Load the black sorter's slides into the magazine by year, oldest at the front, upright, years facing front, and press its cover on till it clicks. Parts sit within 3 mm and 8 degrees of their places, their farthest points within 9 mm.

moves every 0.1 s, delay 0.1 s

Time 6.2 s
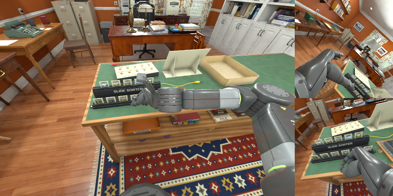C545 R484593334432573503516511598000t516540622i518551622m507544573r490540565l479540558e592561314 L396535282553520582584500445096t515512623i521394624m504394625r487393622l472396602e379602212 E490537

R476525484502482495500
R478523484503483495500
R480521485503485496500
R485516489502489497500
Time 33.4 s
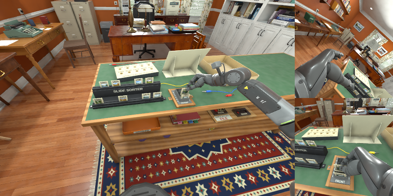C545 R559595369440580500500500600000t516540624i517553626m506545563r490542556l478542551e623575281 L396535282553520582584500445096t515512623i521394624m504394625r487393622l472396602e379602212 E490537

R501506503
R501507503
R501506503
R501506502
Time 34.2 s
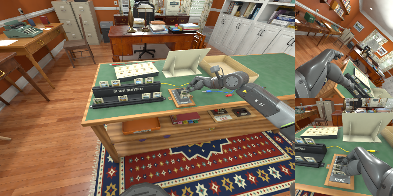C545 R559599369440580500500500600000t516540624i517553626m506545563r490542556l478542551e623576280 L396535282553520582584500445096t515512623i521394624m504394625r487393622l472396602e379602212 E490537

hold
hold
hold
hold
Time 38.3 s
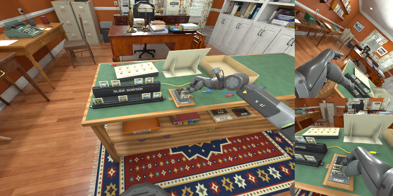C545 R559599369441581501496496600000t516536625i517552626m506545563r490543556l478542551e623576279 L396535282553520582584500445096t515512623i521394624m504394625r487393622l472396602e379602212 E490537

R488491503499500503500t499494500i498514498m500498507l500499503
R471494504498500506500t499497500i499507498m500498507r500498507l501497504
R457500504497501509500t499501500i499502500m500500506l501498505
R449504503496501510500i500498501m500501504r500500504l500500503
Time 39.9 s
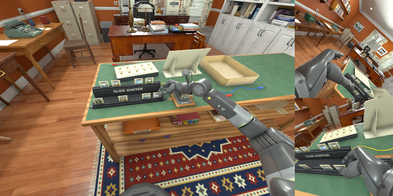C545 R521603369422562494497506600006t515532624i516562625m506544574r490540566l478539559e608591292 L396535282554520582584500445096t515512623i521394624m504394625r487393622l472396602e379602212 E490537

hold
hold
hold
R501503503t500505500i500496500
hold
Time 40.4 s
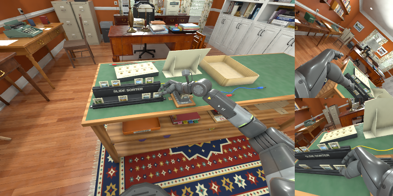C545 R521603369422562494497506600006t515532624i516562625m506544574r490540566l478539559e608591292 L396535282554520582584500445096t515512623i521394624m504394625r487393622l472396602e379602212 E490537

Ri500496500
Rt500504500i500496500
Rt500504500i500496500
Rt500504500i501495500
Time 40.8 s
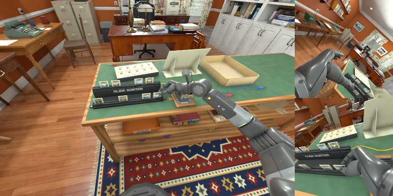C545 R521604369422562494497506600000t515538624i516556625m506544574r490540566l478539559e608591292 L396535282554520582584500445096t515512623i521394624m504394625r487393622l472396602e379602212 E490537

Rt500504500i501495500
Rt500503499i500497499
Rt501507497i501493497m500500497r500500498l501500498
R500499503t501509496i501492496r500500497
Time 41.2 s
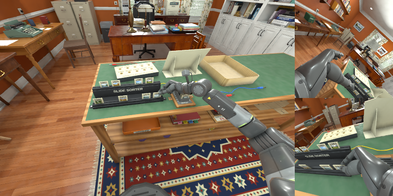C545 R521604369422562494497506600000t515539625i516553626m506544574r490540566l478539559e608591292 L396535282554520582584500445096t515512623i521394624m504394625r487393622l472396602e379602212 E490537

R500491502i501495497m500500497r500500497l501501497
R501480502m500500497r500500497
R504471503i501493497m500500497r500500497l501501498
R510469504t501507498m500500497r500500497l500500498
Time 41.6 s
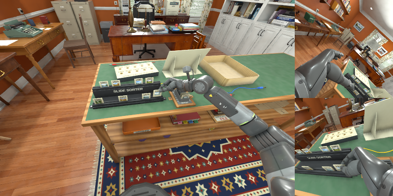C545 R521598369422562494497506600000t515541624i516554625m506544570r490541562l479540556e608589292 L396535282554520582584500445096t515512623i521394624m504394625r487393622l472396602e379602212 E490537

R526477505
R542489506t501506498m500500497r500501497l500500498
R553498507
R557501507m500500497r500501498l500501498
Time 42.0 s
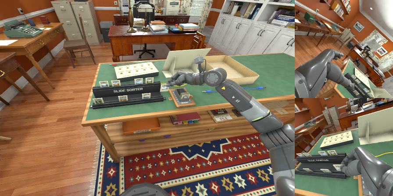C545 R533589370422562494497506600000t515541624i516554625m506544566r490541559l479540553e612584291 L396535282554520582584500445096t515512623i521394624m504394625r487393622l472396602e379602212 E490537

R556501507
R553502508m500501498r499501498l500501498
R541507507
R527514506
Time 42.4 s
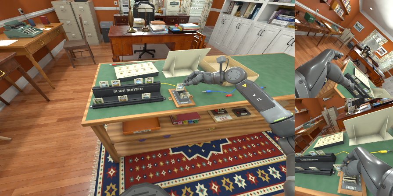C545 R555590372422562494497506600000t515541624i516554625m507545564r490542556l478541551e619580284 L396535282554520582584500445096t515512623i521394624m504394625r487393622l472396602e379602212 E490537

R513515504
R506514503
R502508503
hold
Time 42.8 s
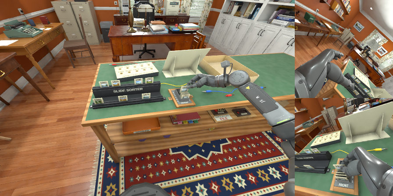C545 R560595372422562494497506600000t515541624i516554625m507545563r490542556l478541551e620580282 L396535282554520582584500445096t515512623i521394624m504394625r487393622l472396602e379602212 E490537

hold
hold
R501502501501500500500
R501503499502500499500
R502503499503500499500
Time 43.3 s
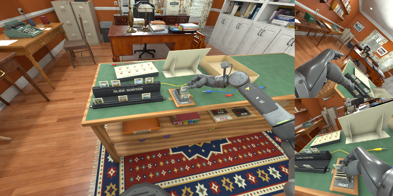C545 R560595372422562494497505600000t515541624i516554625m507545563r490542556l478541551e620581281 L396535282553520582584500445096t515512623i521394624m504394625r487393622l472396602e379602212 E490537

R502503499
R502505501501500500500
R501506502
R501507503
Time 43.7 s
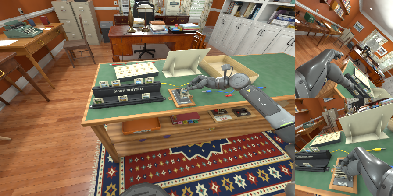C545 R561596371422563496496502600000t515541624i516554625m507545563r490542556l478541551e622580280 L396535282553520582584500445096t515512623i521394624m504394625r487393622l472396602e379602212 E490537

R501508503
R501508503
R501507503
R501505503
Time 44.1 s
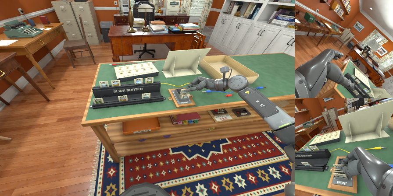C545 R561599371422563496496502600000t515541624i516554625m507545563r490542556l478541551e621581279 L396535282554520582584500445096t515512623i521394624m504394625r487393622l472396602e379602212 E490537

R501504503
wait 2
Rt501506498m500500499r500501500
R501502503t500503499i500497499
Rt500499500i500501500m500500501r500499500
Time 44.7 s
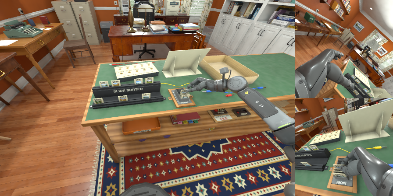C545 R561600371422563496496502600000t515540624i516554625m507545563r490542556l478541551e621582279 L396535282553520582584500445096t515512623i521394624m504394625r487393622l472396602e379602212 E490537

Rt500499500m500500501r500499500
R501501503t500498500i500502500
R500498503t500498500
R500490503t500496500i499504500
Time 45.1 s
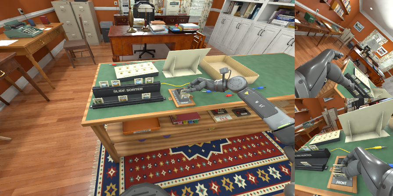C545 R561600371422563496496502600000t515539624i516556625m507545564r490542556l478541551e621582279 L396535282553520582584500445096t515512623i521394624m504394625r487393622l472396602e379602212 E490537

R498483503t500495500i499505500m500500502r500500503l500499501
R483479503500501499500m500499506r500499503l500498505
R465481502m500499504r500499507
R452484502500500499500m500497505
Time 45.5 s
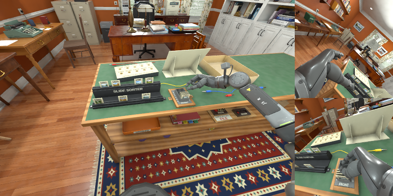C545 R558593371423563496497502600004t515534624i516560625m507545566r490541558l478540553e621580281 L396535282553520582584500445096t515512623i521394624m504394625r487393622l472396602e379602212 E490537

R448488503500500499500t500499500m500499505r500500504l501500504
R448491504500500499500r500500502l501500504
R448493504500500499500r500500502l501499502
R447495506500501499500m499501501r500500502l500500501
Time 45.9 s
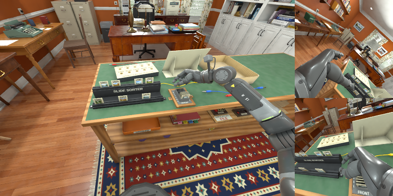C545 R537587371424565496496503600004t515533624i515561625m507543573r490541564l479539558e614582290 L396535282553520582584500445096t515512623i521394624m504394625r487393622l472396602e379602212 E490537

R446497508500501499500
R446499509500500498500m500500501
R447500509
R447501509
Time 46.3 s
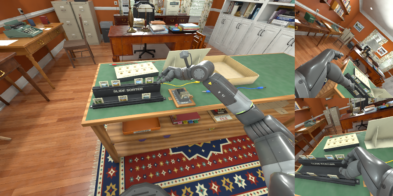C545 R514585373425566495497503600005t515533624i515561625m506544574r490541566l478539559e601584302 L396535282553520582584500445096t515512623i521394624m504394625r487393622l472396602e379602212 E490537

R448501509500501499500
R446500509
R447500509500500498500
R446501509e460498515
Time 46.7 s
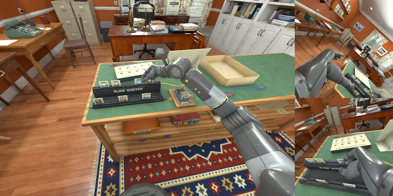C545 R492585375426567496497503600005t515533624i515561625m506543574r490541566l478539559e585585311 L396535282553520582584500445096t515512623i521394624m504394625r487393622l472396602e379602212 E490537

R447501509
R447501509500501499500
R450502509
R464509507500500499500
